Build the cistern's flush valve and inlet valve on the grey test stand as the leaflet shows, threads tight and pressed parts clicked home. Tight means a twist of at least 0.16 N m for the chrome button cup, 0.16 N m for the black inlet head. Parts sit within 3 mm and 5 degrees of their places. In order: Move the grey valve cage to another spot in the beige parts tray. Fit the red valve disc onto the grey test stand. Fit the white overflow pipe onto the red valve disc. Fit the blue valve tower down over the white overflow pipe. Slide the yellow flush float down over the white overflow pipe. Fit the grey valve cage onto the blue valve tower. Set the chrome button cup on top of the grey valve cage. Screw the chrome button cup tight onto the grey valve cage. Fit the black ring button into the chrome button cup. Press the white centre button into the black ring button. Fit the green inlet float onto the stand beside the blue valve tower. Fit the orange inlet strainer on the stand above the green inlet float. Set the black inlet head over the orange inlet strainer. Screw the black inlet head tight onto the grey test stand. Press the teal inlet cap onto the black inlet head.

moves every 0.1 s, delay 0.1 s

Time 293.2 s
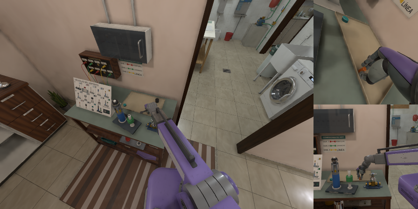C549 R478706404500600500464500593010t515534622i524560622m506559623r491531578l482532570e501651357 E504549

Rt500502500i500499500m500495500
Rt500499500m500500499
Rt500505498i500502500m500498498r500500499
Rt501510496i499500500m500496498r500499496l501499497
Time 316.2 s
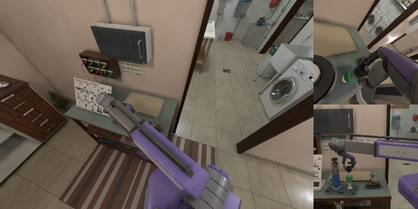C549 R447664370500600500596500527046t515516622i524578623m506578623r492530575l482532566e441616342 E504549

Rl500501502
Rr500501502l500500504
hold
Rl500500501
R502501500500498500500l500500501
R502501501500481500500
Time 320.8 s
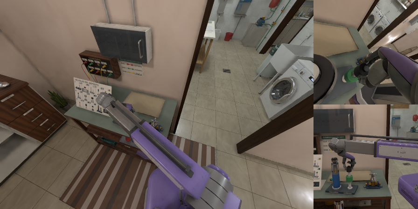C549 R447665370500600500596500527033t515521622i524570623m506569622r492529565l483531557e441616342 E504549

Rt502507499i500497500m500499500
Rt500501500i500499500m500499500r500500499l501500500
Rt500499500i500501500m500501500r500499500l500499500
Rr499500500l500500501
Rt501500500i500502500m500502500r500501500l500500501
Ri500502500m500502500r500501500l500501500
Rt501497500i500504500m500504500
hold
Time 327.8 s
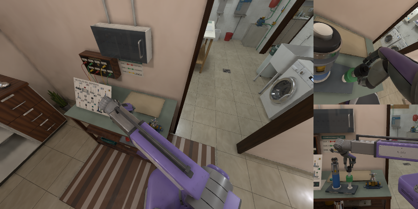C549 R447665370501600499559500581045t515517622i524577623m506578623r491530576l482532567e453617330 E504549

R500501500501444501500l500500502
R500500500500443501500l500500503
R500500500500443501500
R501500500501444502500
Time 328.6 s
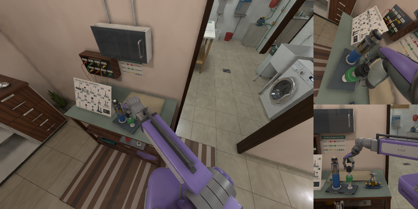C549 R446665370502600500418501558045t515517622i524577623m506578623r491531578l482532570e485617337 E504549

R500499500499445502500t500502500i500499500m500499500
R500499499499458502500t500505500i500495500m500495500
R500500500499475502500
R501501499499489501500t499500500i500495500m500495500
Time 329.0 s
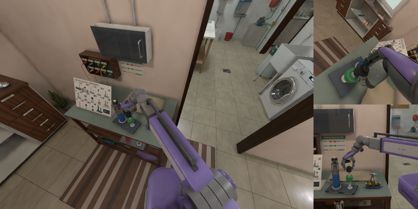C549 R445665370500600501400500503040t516518622i524573623m506574623r491531578l482532570e486617351 E504549

R501501500t499504499i500499500m500499500
Rt499508498i500499500m500498499r500499497l501500498
R501500500500502500500t500513497i499497499m500497498r500499496l501499496
R501500500500518500500t500513497r500499496l502499496
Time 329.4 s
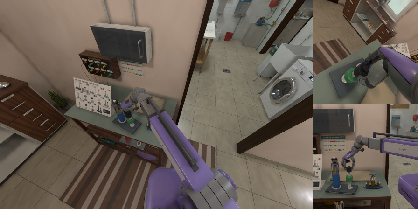C549 R445665370500600500400500500036t516520622i523571623m506571622r492531576l482532568e487617352 E504549

R500501500500537500500t500513497i500495499m500496499r500499496l502499496
R501500500500548500500r500499496l501500496
R501500500501551500500r500499496l501499496
R501500500501551500500t503513498i499496500r500499496l501499496
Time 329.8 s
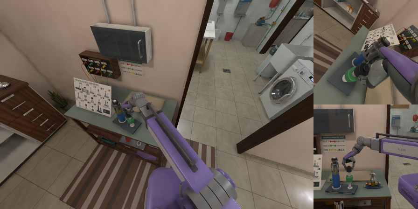C549 R446665370501600499417501556034t514521622i524570622m506569621r492529572l483531563e485617338 E504549

R501500500501551500500r500499496l501500496
R501500500501551500500r500499496
R501500500501551500500t504512497r500499496
R501501500501552499500i499495499r500500496l500500498
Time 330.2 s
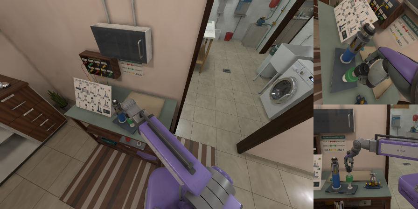C549 R446665370500600499474501596034t514522622i524571623m506570622r492528568l484531558e475617327 E504549

R501501500501552499500
R501500500501552499500
R501500500501552499500t504512497r500500497
R501500500500552499500
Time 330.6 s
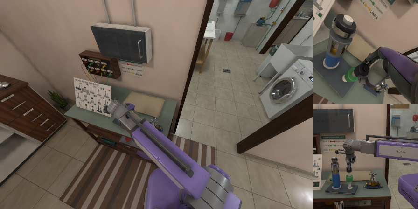C549 R447665370500600499544501590034t515522622i523571623m506570622r492528565l484531556e458617328 E504549

R501500500500552499500
R501500500500551499500
R501500499500550499500
R501500500500533499500
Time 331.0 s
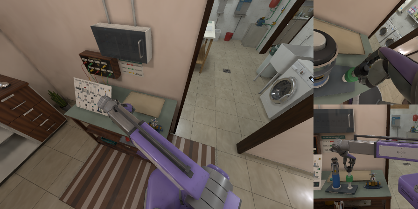C549 R447665370499600500592500539034t516522622i523571623m506570622r492528565l484531556e443617339 E504549

R501500500499515499500
R502500500
hold
R502500501500500500500
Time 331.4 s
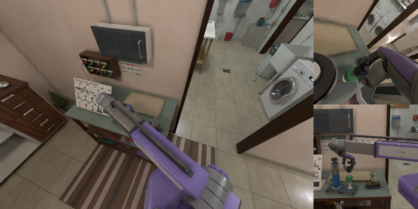C549 R447665369500600499596500527034t516521622i524571623m506569622r492528565l484531556e441617343 E504549

Rt501507499i500497500m500498500
R501500500t500501500i500499500m500499500r500500499
Rt500499500i500501500m500501500r500500501
Rr499500500
Ri500501500m500502500r500500499
Rt501499500i500502500m500502500r500500499
Rt501497500i500504500m500504500
Rm500503500
Rt500498500m500503500r500500502l500500502
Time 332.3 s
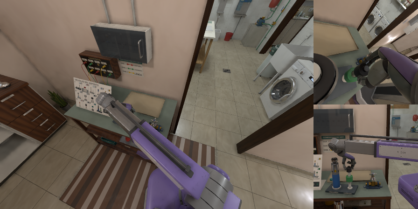C549 R447665370500600499596500526043t517517622i524576623m506574622r492528565l484531556e440617343 E504549

Rt499500500i500501500m500502501r500500503l499500508
Ri500501500m500502501r499502507l499500507
Ri500501500r499502506l499501509
R501500500500490500500i500501500m500501500r500501505l500501507
R501500501500469500500r500501503l500501506
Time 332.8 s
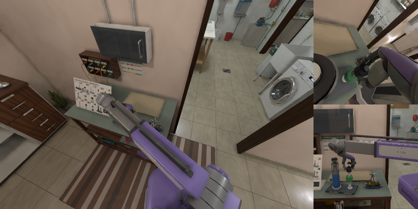C549 R447665370500600499596500528044t516517622i524577623m506577623r491530573l482531565e441617342 E504549

R501501500500452501500r500501503l500501502
R502501500500445501500l500501502
R501500500501444500500r500501502l500501502
R501500501501443500500
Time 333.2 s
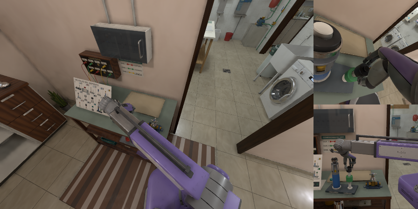C549 R447665370501600498560501580045t516517622i524577623m506577623r492531577l482532569e455617329 E504549

R500500500501443501500
R500500500501443501500
R500500500501444502500
R500500501500443502500
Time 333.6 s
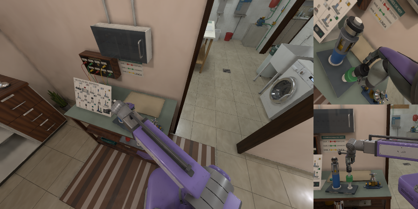C549 R446665370502600499484501599045t516517622i524577623m506577623r492531578l482532570e474617327 E504549

R500500501500444502500
R500500500500443501500
R500500500500443502500
R500500500500443502500
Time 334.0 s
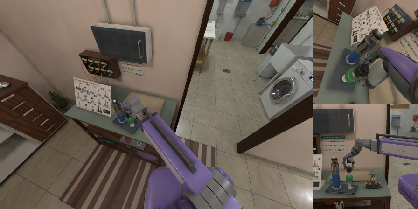C549 R446665370502600500418502558045t516517622i524577623m506577623r492531578l482532570e485617339 E504549

R500500500500451502500t499503500i500497500m500497500
R501500500499466501500t499505500i500495500m500495500
R501500500499482501500t500501500
Ri500501500m501500500
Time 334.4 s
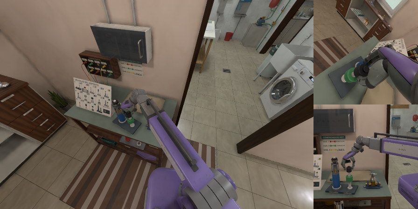C549 R445665370501600501400501502040t516519622i524574623m506573623r492531578l482532570e486617352 E504549

Rt500505499i500499500m500499500r500499498l501500499
Rt500511498i500497500m500497499r500499496l501499496
R501501499499509500500t500513497i499495499m500495498l502499496
R501501499500528500500r500499496l502499496
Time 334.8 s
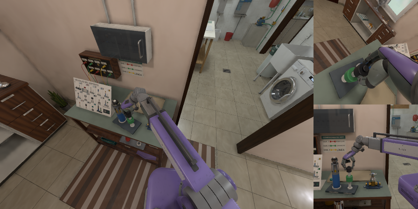C549 R445665370500600501400500500036t515520622i524571623m506571622r492531576l482532568e487617351 E504549

R500500499500543500500t501513497i500495499m500496499r500499496l502500496
R501500500500550500500t503513498r500499496l501499496
R501500500501552500500r500499496l501499496
R501500500501551500500i499496500r500499496l500499496
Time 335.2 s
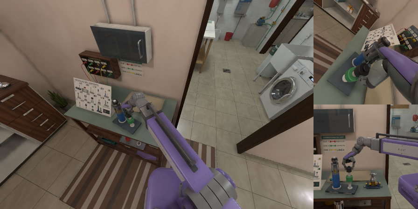C549 R446665370501600499417501556034t514521622i524570622m506569622r492530572l484531562e485617336 E504549

R500500499501551500500r500499496
R500500500501551500500t504512497r500499496
R501500500502552500500r500499496l500501499
R501501500502552499500
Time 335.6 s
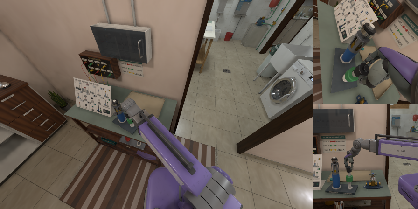C549 R446665370500600499474501597034t514521622i523571623m506570622r492528568l483530559e473617326 E504549

R501501500501552499500
R501500500500552499500t504512497r500501497l501501499
R501500500500552499500
R500500500500552499500
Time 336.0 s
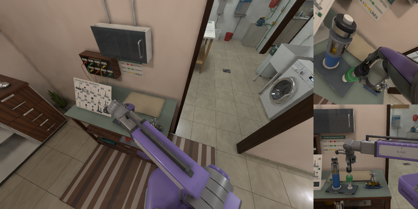C549 R447665370500600499545501589034t515522622i524571623m506570622r492528565l483531557e455617329 E504549

R501501500500551499500
R501501499500552499500
R501500500500543499500
R501500501500524499500
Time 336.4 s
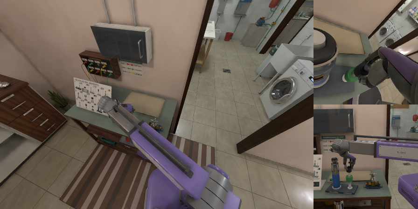C549 R447665369500600500592500539034t515522622i524571623m506570622r493529564l484531556e442617341 E504549

hold
hold
Rt503510498
R501500500t501504500i500498500m500499500
Rt500499500i500501500m500501500r500500501
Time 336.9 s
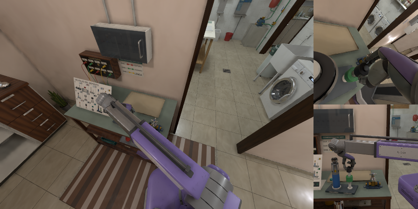C549 R447665369500600500596500527036t515520622i524572623m506571622r493529565l484531556e441617342 E504549

Rr500500501
Rt500499500i500501500m500501500r500500499
Ri500501500m500501500r500500499
Rt500498500i500503500m500503500
Rt501496500i500504500m500504500
Rt501497500
Rt500499500i500503500m500503500r499500503l499500502
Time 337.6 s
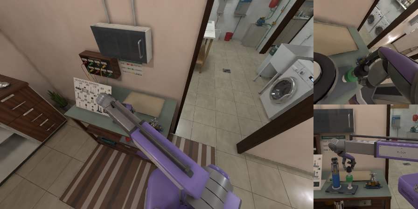C549 R447665369500600500596500527044t515517622i524576623m506575622r493529565l484531557e440617342 E504549

Rt500501500r499499506l499500509
Ri500501500m500502501r499502509l500500506
R501500500500498500500l500501508
R501500500500480500500r500501504l499501504
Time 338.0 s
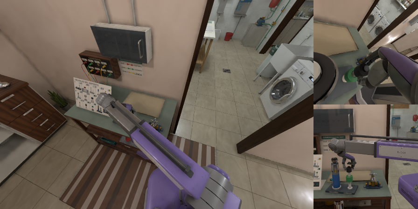C549 R447665370500600500596500528045t515517622i524578623m506577623r492530574l483531564e440617342 E504549

R501501500500459501500r500501503l499501504
R502501500500447500500r500501503
R502500501500444500500l500500504
R501500501501443500500
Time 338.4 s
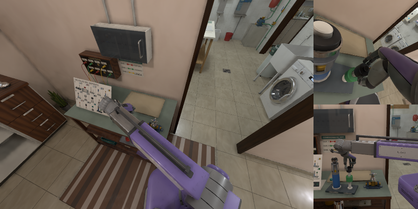C549 R447665370501600498559501580045t515517622i524578623m506577623r492531577l482532568e453617330 E504549

R500500500501443501500
R500500500501443501500
R500500500500443501500
R500500500500444502500
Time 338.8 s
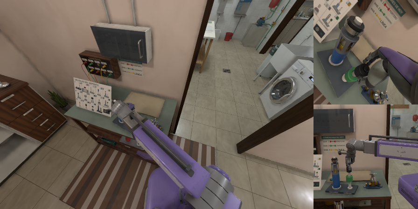C549 R446665370502600499483501599045t515517622i524578623m506577623r492531578l482532570e472617327 E504549

R500500500501444502500
R500500500501443502500
R500500500500444502500
R500500501500444501500
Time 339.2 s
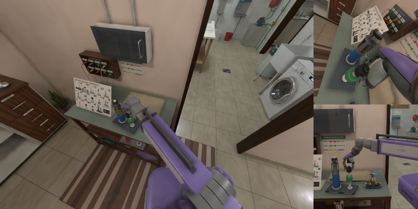C549 R446665370502600500418501558045t515517622i524578623m506577623r492531578l482532570e485617337 E504549

R500500500500445501500t500501500i500498500m500498500
R500500500499458502500t500505500i500495500m500495500
R501500500499474502500i500494500m500495500
R501500500499488501500t500501500i500499500m500499500
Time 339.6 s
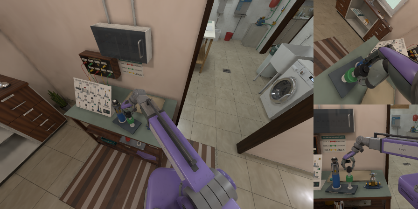C549 R445665370500600501400500503040t516519622i524573623m506573623r492531578l482532570e487617351 E504549

Rt500506499i500499500m500499499r500500498l501500499
R500501499t500510498i500497500m500497499r500499496l501499497
R501501499500503500500t500512497i499495499m500495498r500499496l502499496
R501501500500518500500t500514497i499494499m500494499r500499496l502499496
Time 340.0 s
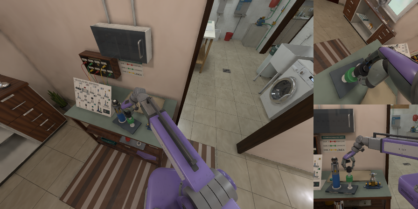C549 R445665370500600501400500500035t515521622i524571623m506570622r492531575l482531567e487617352 E504549

R500501500500537500500t501514497i499494499m500495499r500499496l502500496
R501500500500548500500r500499496l501500496
R501500500501551500500r500499496l501499496
R501500500501551500500r500499496l501499496
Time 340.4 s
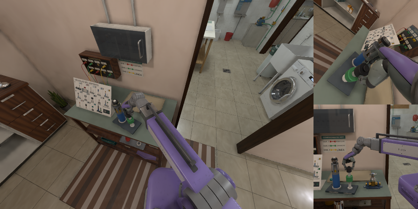C549 R446666370501600499417501556034t514521622i523570623m506569622r492529571l483530562e485617338 E504549

R501500499501551500500t503513497r500499496
R501501499501551500500r500499496
R501501499501552500500t504513497r500499496l500501499
R501500499501552500500
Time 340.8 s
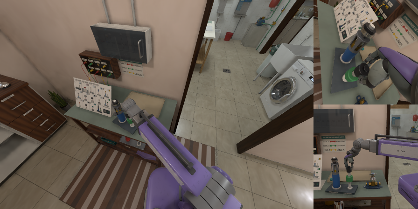C549 R446666370500600499474501597033t514522622i523570623m506570622r492528567l484530559e475617327 E504549

R501500499501552499500
R501501499501552499500r500500497l500501499
R501501499501552499500
R501500499500551499500
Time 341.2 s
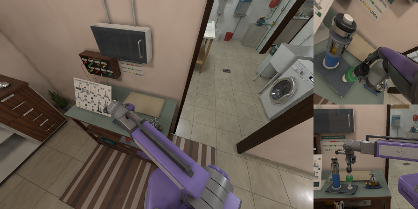C549 R447666370500600500544501590033t515522622i523571623m506570622r492528565l483531557e458617327 E504549

R501500499500552499500
R500500500500552499500
R500500499500550499500r499501498
R501500500499533499500
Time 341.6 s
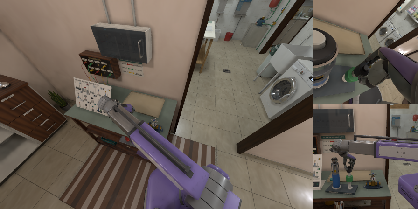C549 R447666369500600500592500539033t515522622i523571623m506570622r492528564l483531557e442617339 E504549

R501500500
hold
R501500500500501500500
hold
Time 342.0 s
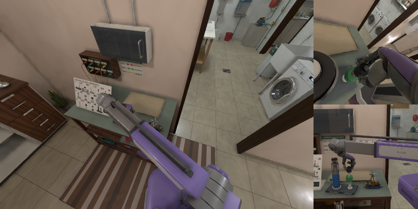C549 R447666369500600499596500527033t515522622i523571623m506570622r492529564l483531556e440617342 E504549

hold
Rt502507499i500496500m500498500r500500499
Rt500501500i500499500m500499500r500500499
Rt500499500i500501500m500501500r499500500l499500500
Rr499500500l499500500
Rt500499500i500501500m500501500r500500499l501500500
Ri500502500m500502500r501500500l501500500
Rt501496500i500504500m500504500
hold
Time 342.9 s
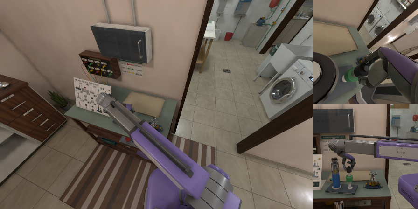C549 R447665369500600499596500526040t515519622i524574623m506573622r492528564l482531556e440617343 E504549

Rt500498500i500503500m500503500r499500503l500500502
Rm500502500r499501506l500500508
Rt500501500m500502500l500500510
Rr500502509l500500505
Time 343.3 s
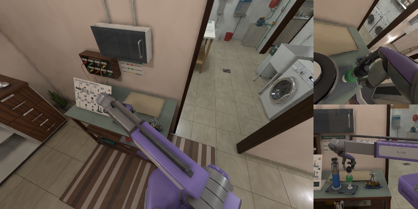C549 R447665369500600499596500526045t515517622i524577623m506576623r492529570l482531562e440617343 E504549

R501501500500490500500l500501506
R502501500500469500500r500502506l500501506
R502500500500452501500
R501500500500444501500
